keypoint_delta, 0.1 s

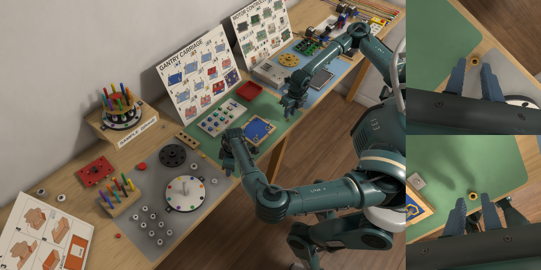R 386 1054 957, 0 100 -1, 88 0 48, 24. L 100 1057 665, -2 100 -1, -25 -1 -97, 24. Base. Camera 1946, 0 78 62, 100 0 0

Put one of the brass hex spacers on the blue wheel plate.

R499501500500500500500500500 L500500500
